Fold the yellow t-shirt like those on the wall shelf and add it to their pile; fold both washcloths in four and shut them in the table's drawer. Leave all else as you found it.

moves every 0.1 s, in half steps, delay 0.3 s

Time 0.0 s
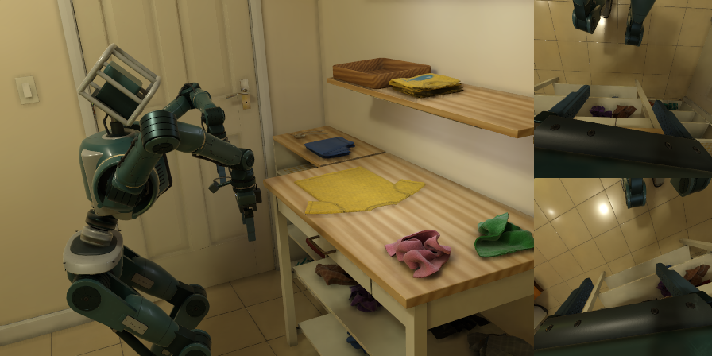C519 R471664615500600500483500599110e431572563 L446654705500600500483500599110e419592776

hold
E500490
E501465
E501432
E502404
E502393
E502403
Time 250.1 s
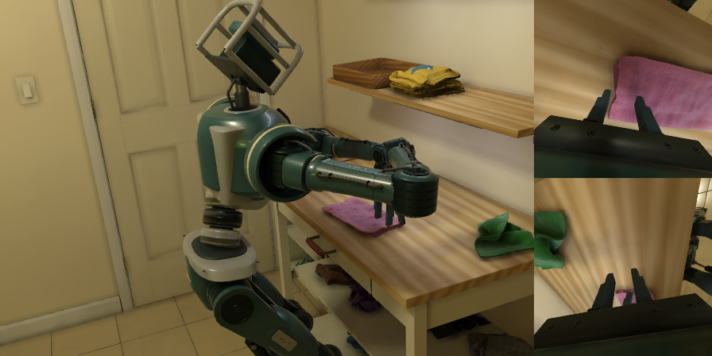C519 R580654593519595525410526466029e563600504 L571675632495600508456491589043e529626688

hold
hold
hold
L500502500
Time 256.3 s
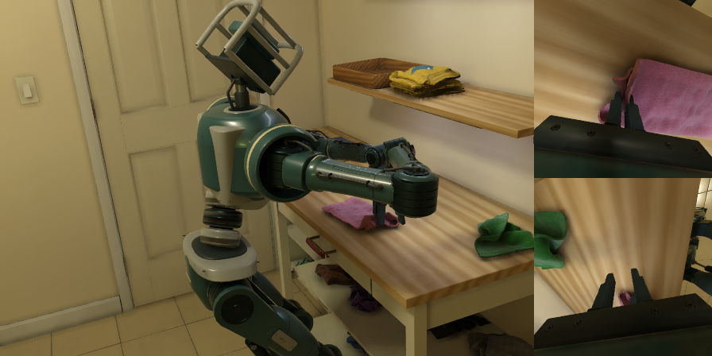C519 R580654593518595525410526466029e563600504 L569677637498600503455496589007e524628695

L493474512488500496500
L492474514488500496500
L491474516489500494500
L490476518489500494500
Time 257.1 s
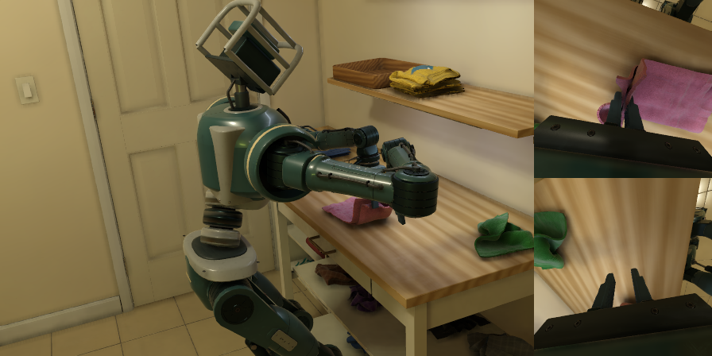C519 R580654593518595525410526466029e563600504 L566666643506599487455514588007e516627707

L490488522489500494500
L488492523489500494500
L487494525488500496500
L487494527487500495500
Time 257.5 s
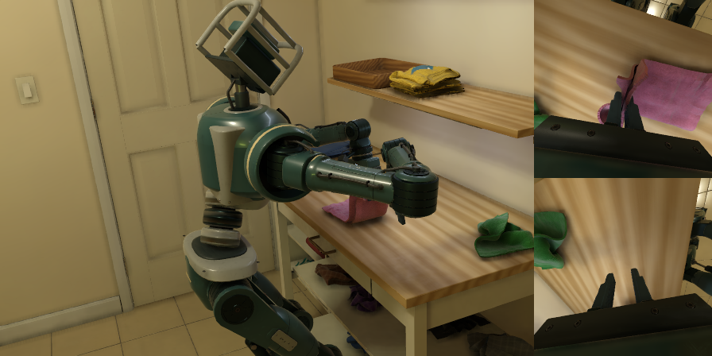C519 R580654593518595525410526467029e563600504 L563662647510597479456523587007e509627713

L486496526488500493500
L486496526488500493500
L486498526488500493500
L487498527489500494500
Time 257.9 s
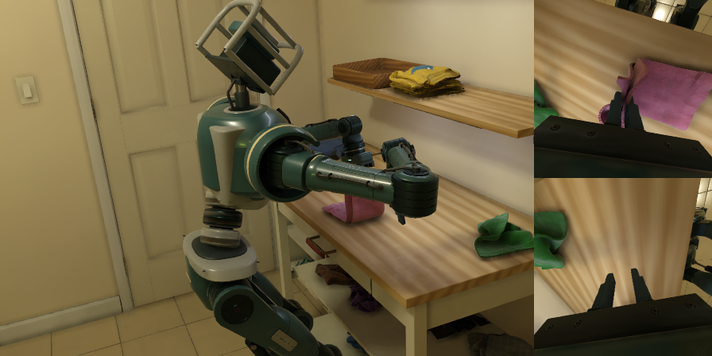C519 R580654593518595525410526467029e563600504 L561660653514595471457532584007e501628720

L486498526488500496500
L487502525488500496500
L487506525489500494500
L487510525489500494500
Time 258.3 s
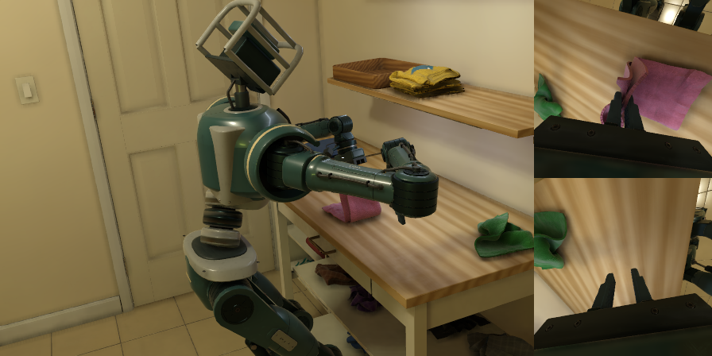C519 R580654593518595525410526466029e563600504 L558659659518591463459541581007e490628725

L488514526489500494500
L489516524489500494500
L488516523491500495500
L488518523490500497500
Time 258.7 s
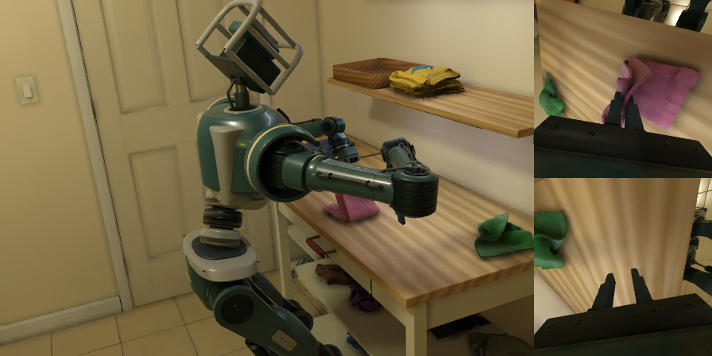C519 R580654593518595525410526466029e563600504 L555660665522587456461549578007e480627729

L490518522488500496500
L490520519489500494500
L490520519491500495500
L490516518493500496500
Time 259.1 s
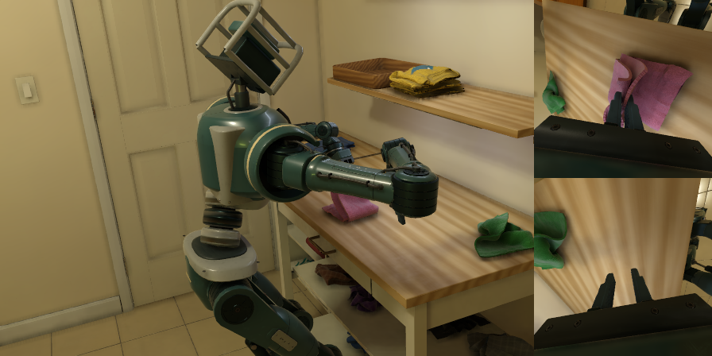C519 R580654593518595525410526467029e563600504 L552664670525583449463556574007e471627731

L494516515493498496500
L494516511493500496500
L494514511495500497500
L495510509496500498500
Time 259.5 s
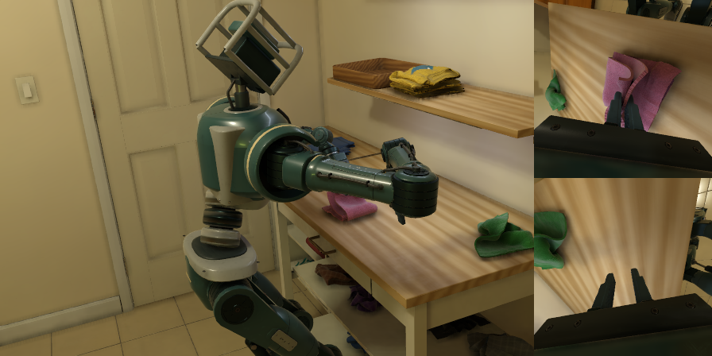C519 R580654593518595525410526466029e563600504 L550668674527578444465562570007e464626732

L497508505496500498500
L498506504
L498504504498500499500
hold
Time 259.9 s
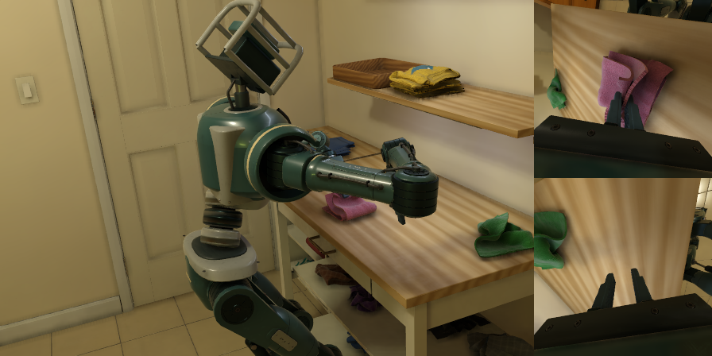C519 R580654593519595525410526466029e563600504 L549671677529575441466566567007e461626732

hold
hold
hold
L501502498
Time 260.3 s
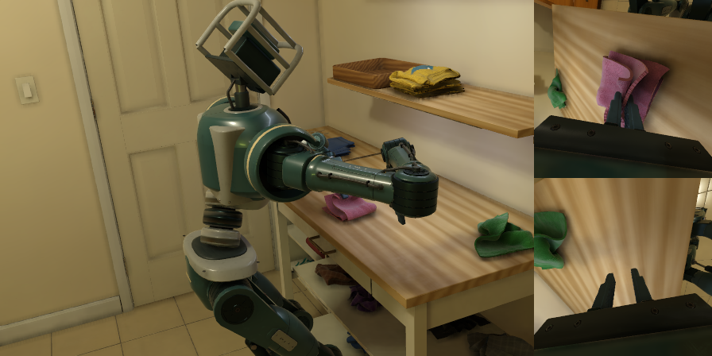C519 R580654593519595525410526466029e563600504 L548672677530574440466567566007e460625732

L501504498
L500506500
L499506502
L500504500
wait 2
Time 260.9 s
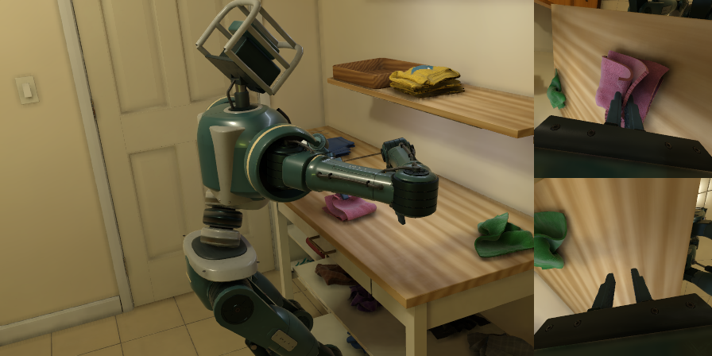C519 R580654593519595525410526466029e563600504 L548673677530574440466567566007e460626732

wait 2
L500498500502500501505
L499496502505500503500
L499494502508500502504
L499494502510500503500
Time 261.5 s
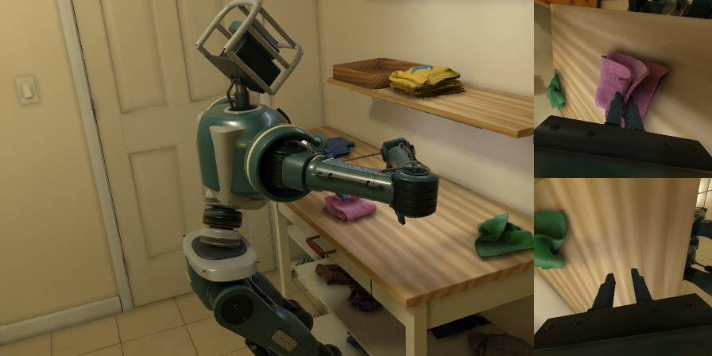C519 R580654593519595525410526466029e563600504 L548674677530575440466567566007e460626732

L499496502512502507508e516492504
L499496502512502507500
L499498502515500506507
L499500502519500508500
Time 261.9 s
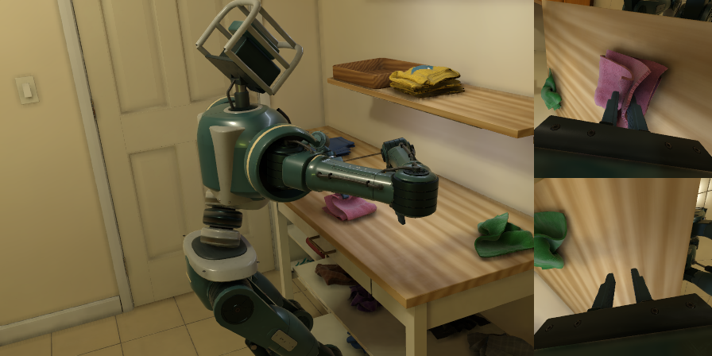C519 R580654593519595525410526466029e563600504 L548672678528579445465561571020e461625732

L499500502521500511507
L498500504523500512500
L498498504524500511507
L498500504524500511500
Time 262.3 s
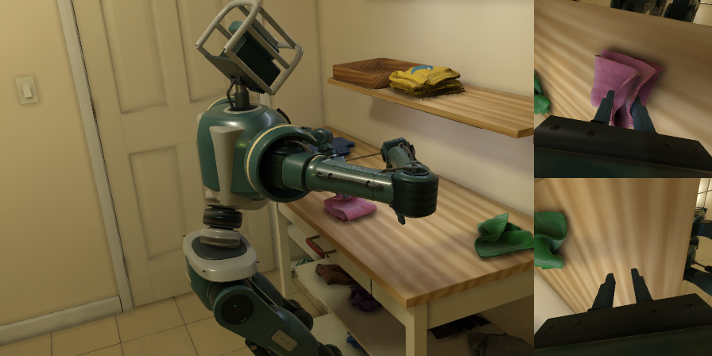C519 R580654593519595525410526466029e563600504 L548672678522587456462550578035e465625732

L501500503521500511504
L500506504523500512500
L498510504524498511500
L498514504522500510500
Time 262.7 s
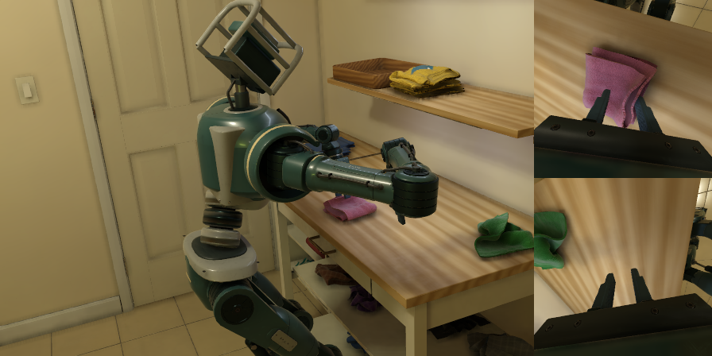C519 R580654593519595525410526467029e563600504 L548672679514595472458532585048e473625731

L498514504519500510504
L499512502514500508500
L499508502507500504500
L499504502504500502500
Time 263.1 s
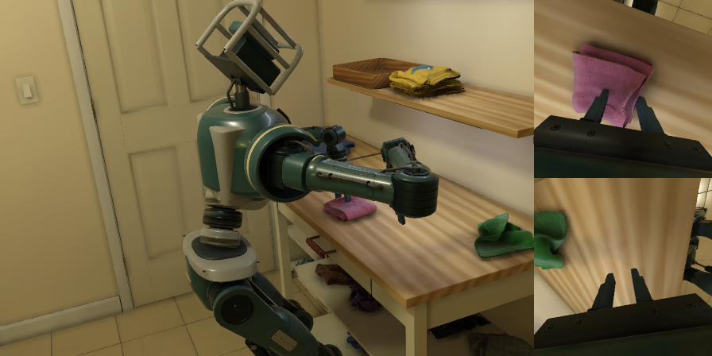C519 R580654593519595525410526466029e563600504 L547674679506599488456513589052e481627729

hold
hold
L500500500
L499500502
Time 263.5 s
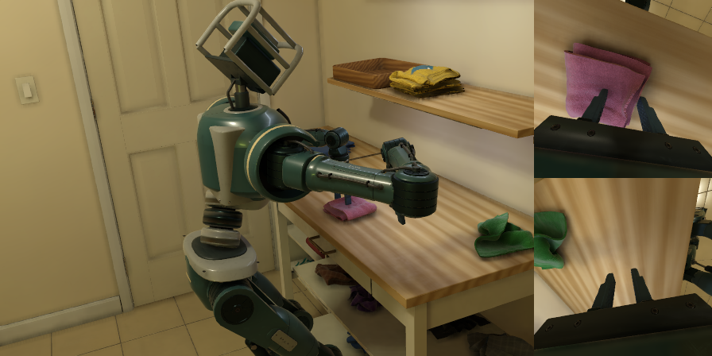C519 R580654593519595525410526466029e563600504 L547676680503600494456507589053e484628727

L497500505
L496500507
L495500509502500501500
L494502511
L493502512502500501500
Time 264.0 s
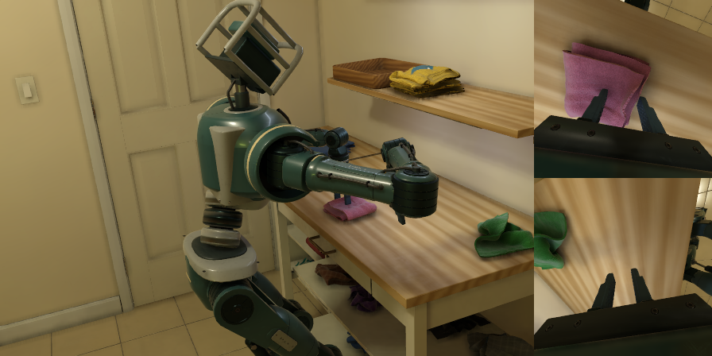C519 R580654593518595525410526466029e563600504 L547676680503600494456507589053e484628728

L492500514502500501500
L492500514
L492502514502500501500
L492502514
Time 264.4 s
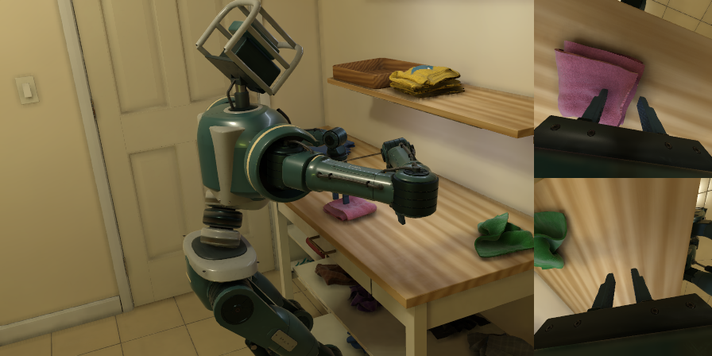C519 R580654593519595525410526466029e563600504 L546676683503600495456506589053e482627728

L492500514502500501500
L491500516
L491502516
L491502516
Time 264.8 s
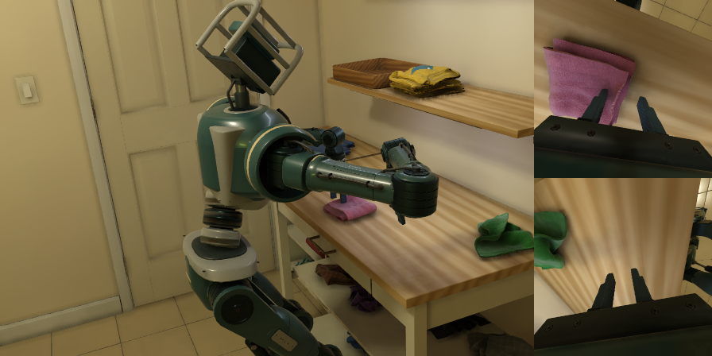C519 R580654593518595525410526467029e563600504 L544676686502600496456505589053e480626730

L493500517
L493500517
L492500514
L494500511
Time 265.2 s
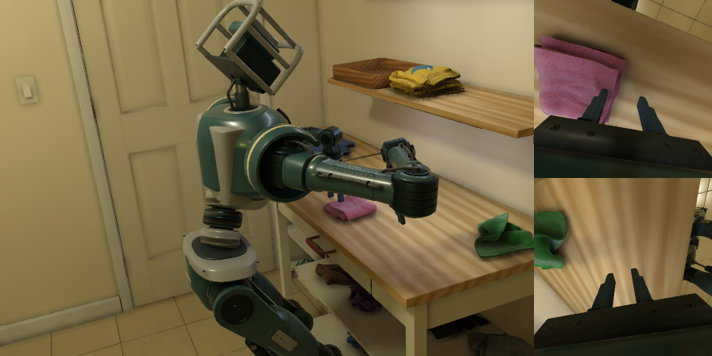C519 R580654593518595525410526466029e563600504 L542676690502600497455504589053e477625731

L496500507
L496496507
L497490505
L497482505
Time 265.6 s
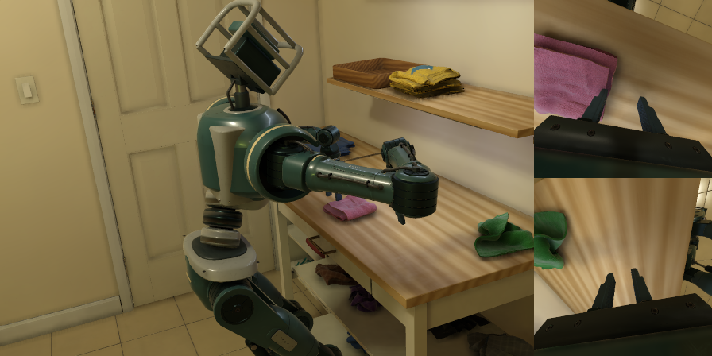C519 R580654593519595525410526467029e563600504 L541676692502600496455504589053e474623732

L498478504499500502497
L500478504500500500497
L501478503
L499480502
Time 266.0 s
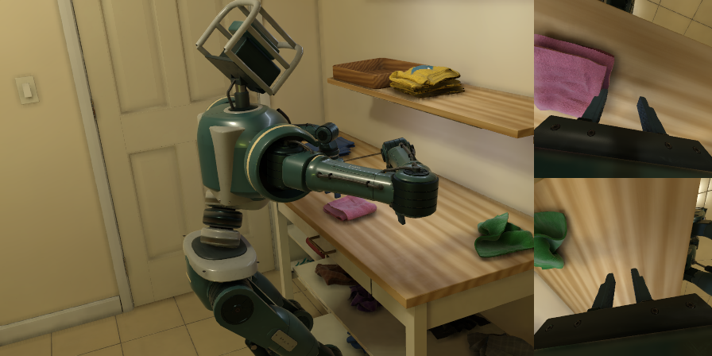C519 R580654593519595525410526466029e563600504 L540674694502600496456504589052e473622732

L500484500
L500490500
L500494500
hold
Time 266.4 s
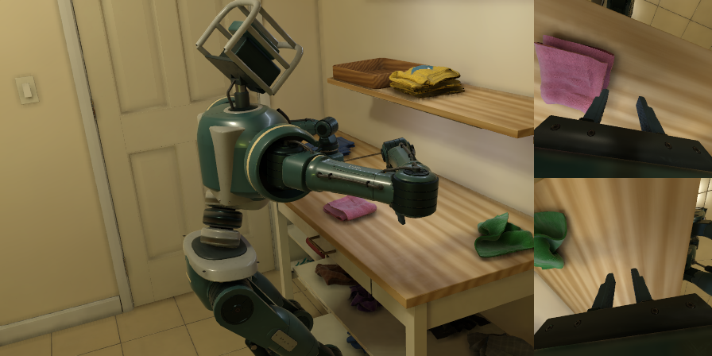C519 R580654593519595525410526466029e563600504 L540669694502600497455504589050e473620733

hold
hold
R504500497
R510500494500502500500
R517500489501504503500
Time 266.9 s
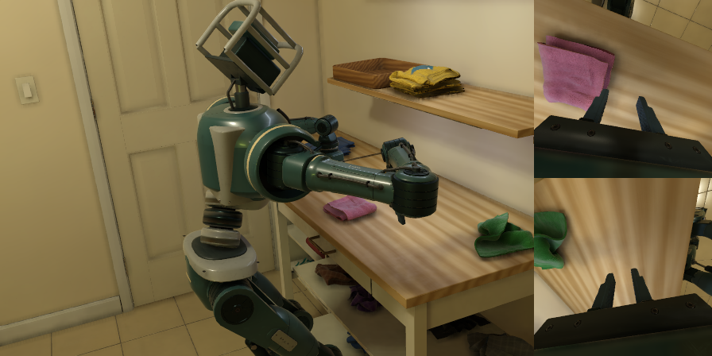C519 R580654593519595525410526466029e563600504 L540668694502600496456504589050e473620733

R526502485
R536504479503504504500
R542504477503506504500
R545504476502508505500
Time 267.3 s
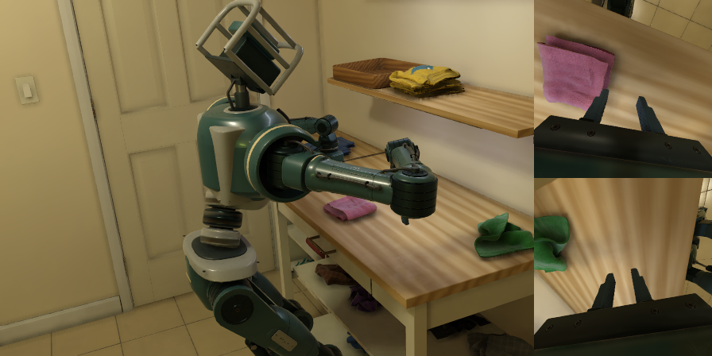C519 R583654591518595525409525468029e562600503 L540668694502600496456504589050e473620733

R545506479502506505503
R546508482503506504500
R545508484503508504500
R544510485500508504500
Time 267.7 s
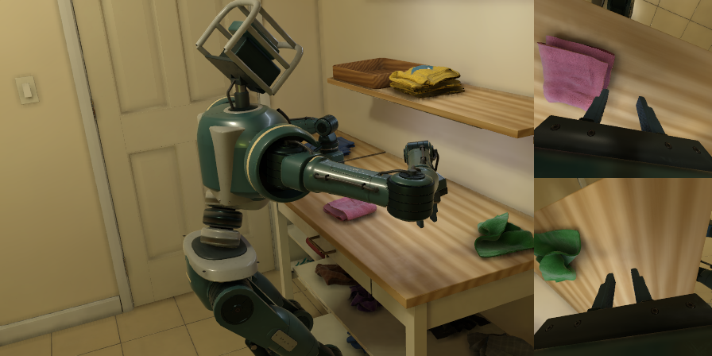C519 R592655586516595526406523473030e560600501 L540668694502600496456504589050e473620733

R542510489500506504500
R543510492503506504500
R542510493503506504500
R543512496503506504500
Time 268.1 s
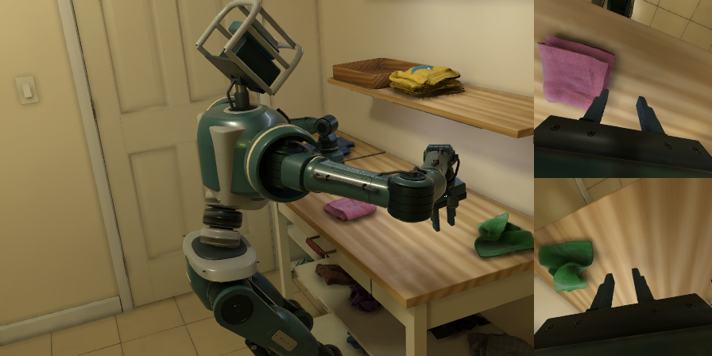C519 R602657583514596526404520478032e560601501 L540668694502600496456504589050e473620733

R542514498503508504500
R541518500502508505500
R541520500502506505500e520500527
R540522501502506505500e518500526
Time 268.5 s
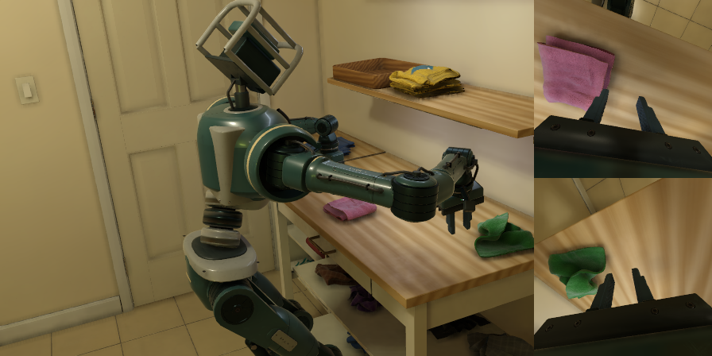C519 R612659582512595527403517483032e563602504 L540668694502600496456504589050e473620733

R541524504502506505500e517508527
R534524505501506503500e515514526
R528520504501504503500
R519512503
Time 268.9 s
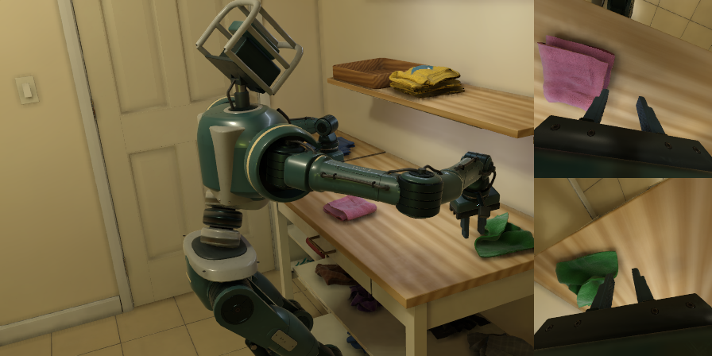C519 R621664582509596528402513488032e566603509 L540668694502600496456504589050e473620733

R510508503500502500500
R504502500500502500500
hold
hold
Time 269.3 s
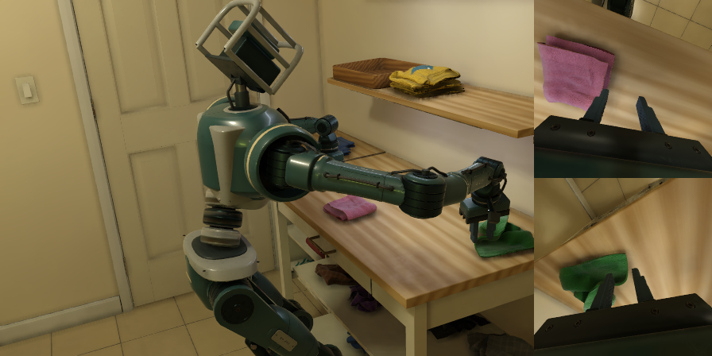C519 R626668583507596529401510490032e569605514 L540668694502600496456504589050e473620733

hold
E492500
E471500
E448500
E437500
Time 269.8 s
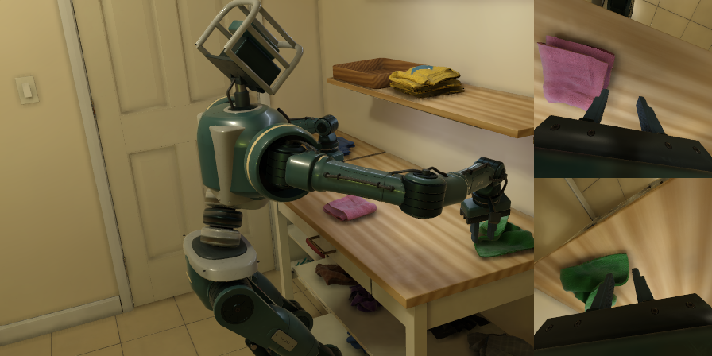C519 R627668583507596528401510491032e569606515 L540668694502600496456504589050e473620733

E448500
hold
hold
hold
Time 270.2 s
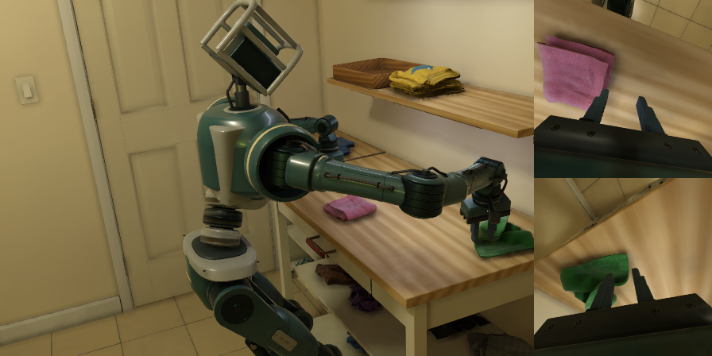C519 R627668583507596528401510491032e569606515 L540668694502600496456504589050e473620733

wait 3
R502502500
R502504500
R500508502500502500500
R502512502
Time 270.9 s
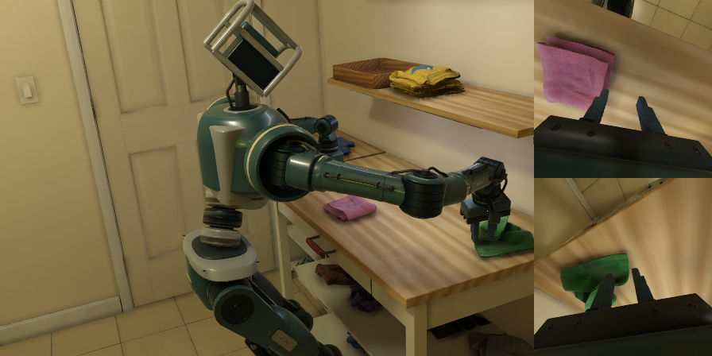C519 R627668582507596528401510491032e569606515 L540668694502600496456504589050e473620733

R502516502500504502500
R502518502
R502520502500504500500
R502520502500504500500
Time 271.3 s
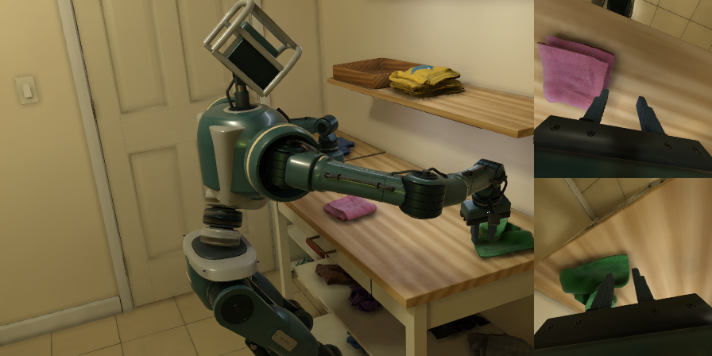C519 R627669583508596528401510492032e570606515 L540668694502600496456504589050e473620733

R502520502500504500500
R504518501500504500500
R504518501500504502500
R502514502
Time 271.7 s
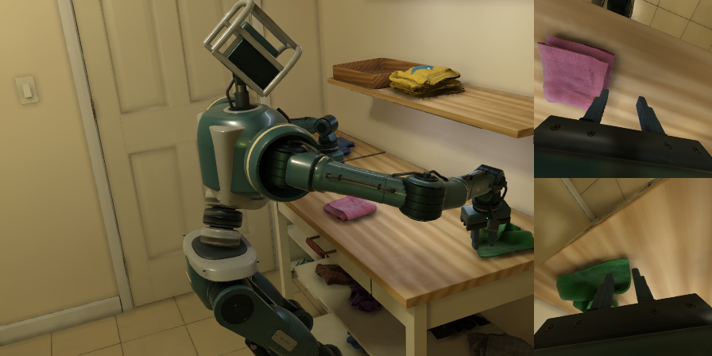C519 R627674583508596528401510495032e570608517 L540668694502600496456504589050e473620733

R500510502500502500500
hold
hold
hold
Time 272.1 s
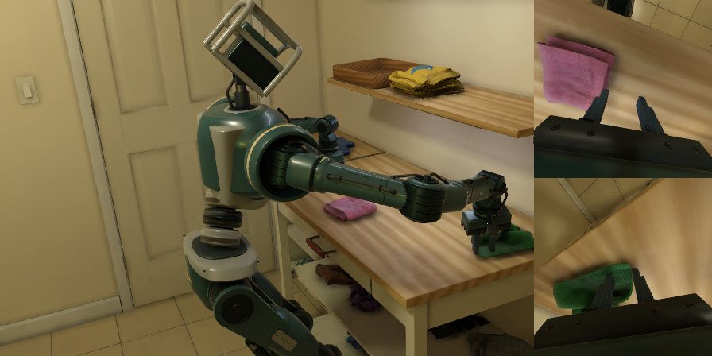C519 R628677584507596528400508497032e570610518 L540668694502600496456504589050e473620733

R502502500
R502504500
R500506502
R500506502
R500508502
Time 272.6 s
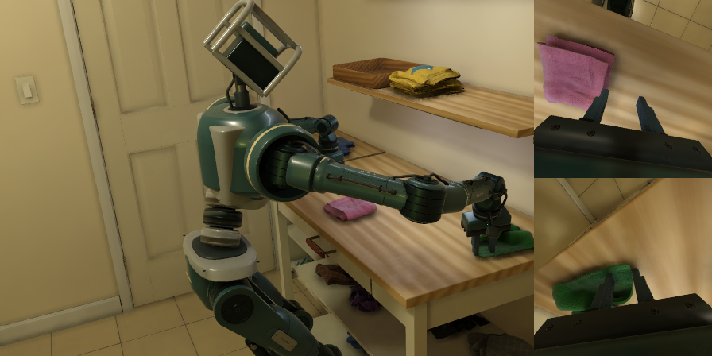C519 R628678584508596528400509498032e570610518 L540668694502600496456504589050e473620733

R500508502 L500500500
hold
hold
hold
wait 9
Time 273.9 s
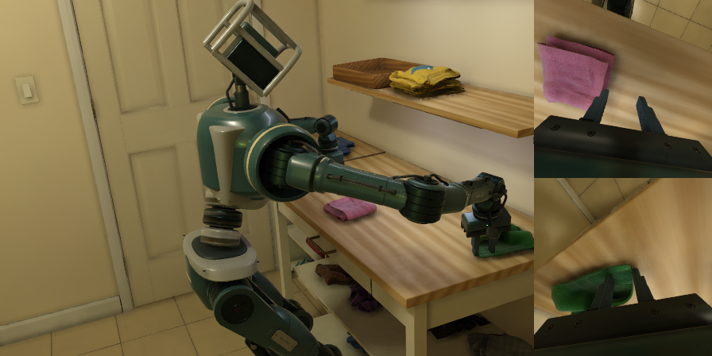C519 R628679584508596528400509498032e571610519 L540668694502600496456504589050e473620733

R500508500500500500494
R502508500
R504508501500500500490
R506506499
R506506499500500500497
R506508501
R504508501500500500495
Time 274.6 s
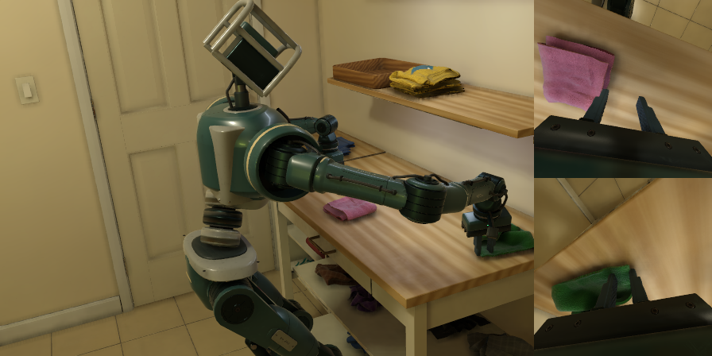C519 R629679584508596528400509498022e571611519 L540668694502600496456504589050e473620733

R504508499
R504508499500500500496
R504508499
R504508501500500500497
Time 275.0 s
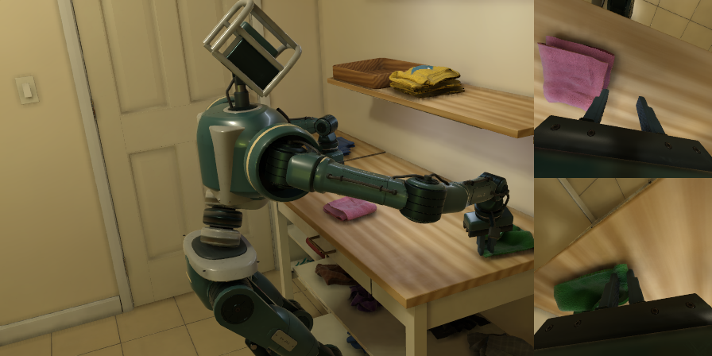C519 R630679584508596528400509498015e571611520 L540668694502600496456504589050e473620733

R504508499
R504508499500500502497
R504508499
hold
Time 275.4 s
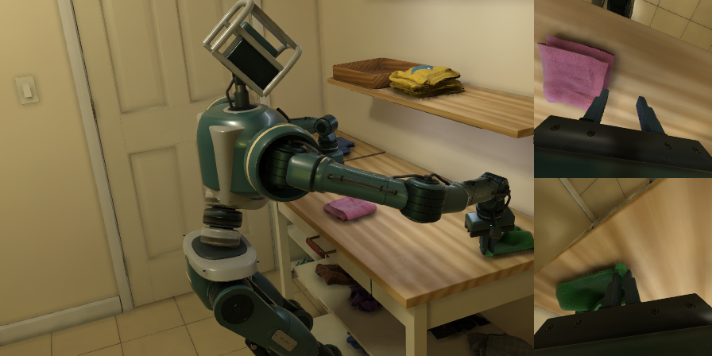C519 R631679584508596528400509498008e571611520 L540668694502600496456504589050e473620733

hold
hold
R500508500498500500490
hold
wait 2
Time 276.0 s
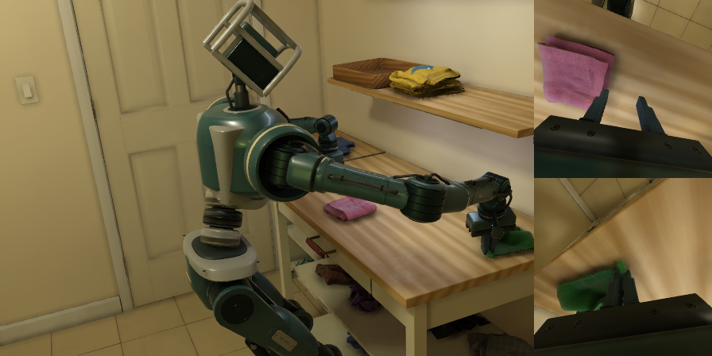C519 R632679584508596528400509498005e572611521 L540668694502600496456504589050e473620733

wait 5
R498506500500498500500
R496504499500498498500
R490502498501498496500
R483496494501498494500
R477490493504496493500
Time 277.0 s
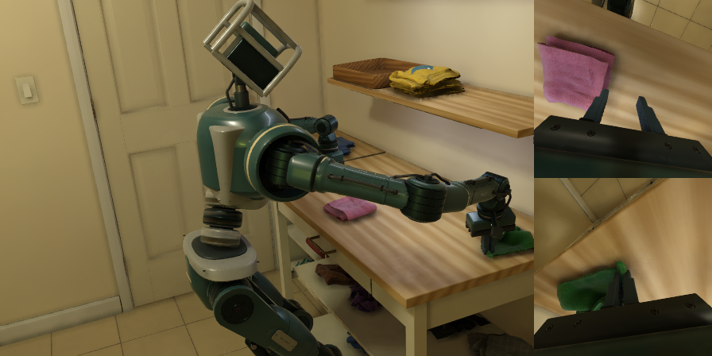C519 R631679584509596528401510498004e572611521 L540668694502600496456504589050e473620733

R475488494504494491500
R469490493503494488500
R465492492503494488500
R461496491504494493500
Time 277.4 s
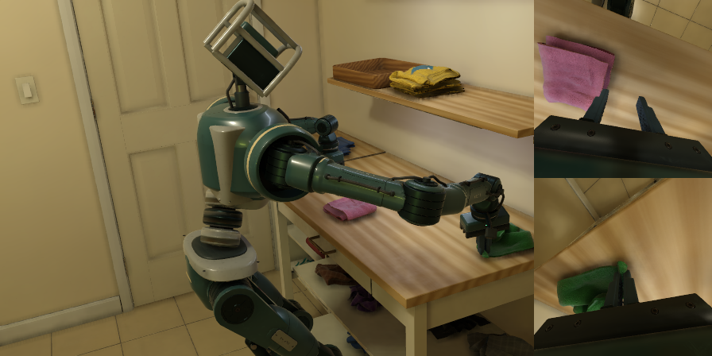C519 R628677583513595529401515496004e569610516 L540668694502600496456504589050e473620733

R461498489503494495500
R461498489501494496500
R459498491501494496500
R459500491503494497500
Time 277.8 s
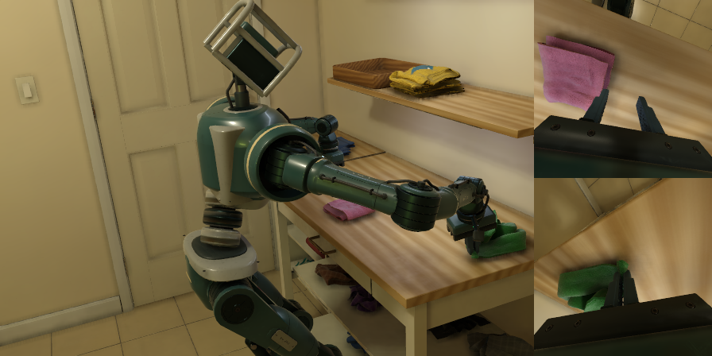C519 R620676581519593532403522492004e564609508 L540668694502600496456504589050e473620733

R459500489503494497500
R459500489503494497500
R459500491501494496500
R459500491501492496500
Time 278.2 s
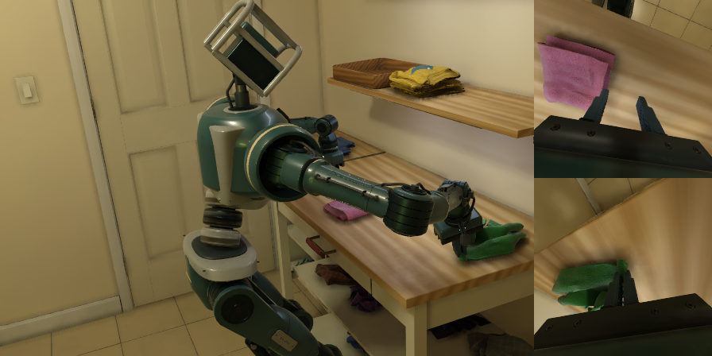C519 R611676579520592534404526489004e559608501 L540668694502600496456504589050e473620733

R459500491503494497500
R459500489503494497500
R459500489502494498500
R459500491500494500500
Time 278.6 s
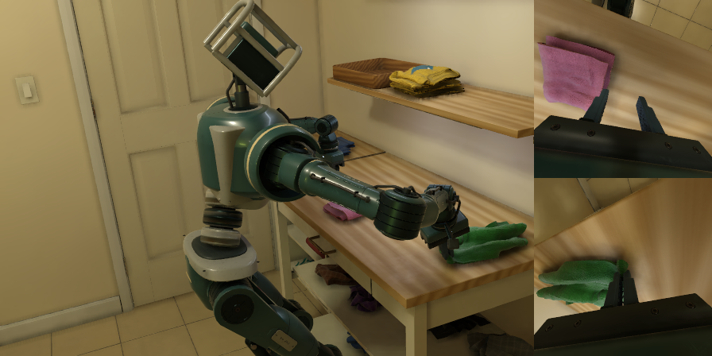C519 R602675577522591536406529484004e554607495 L540668694502600496456504589050e473620733

R459500491499496504500
R459500491499496504500
R461500491499496504500
R461500491501494504500
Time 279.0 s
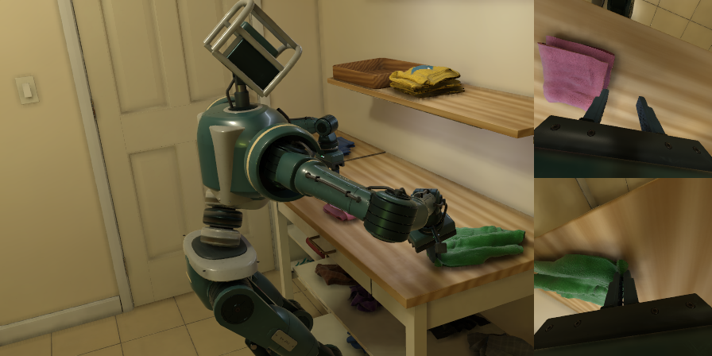C519 R593675575521590538406530481004e548605491 L540668694502600496456504589050e473620733

R459500491
R459502491500496502500
R459502493499494504500
R463500492
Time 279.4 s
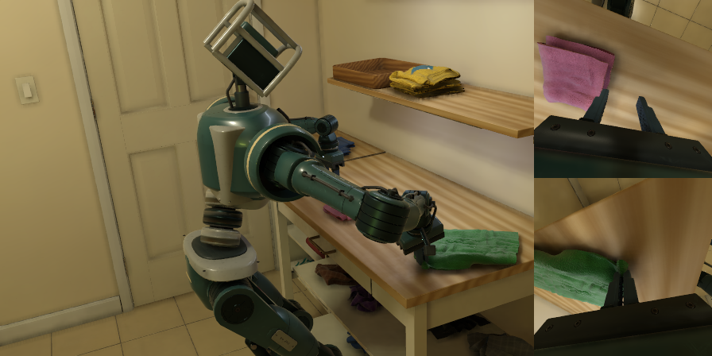C519 R584675573517591539406527478004e544604488 L540668694502600496456504589050e473620733

R469500493502496502500
R475502494
R480502498500498502500
R486500497500498502500
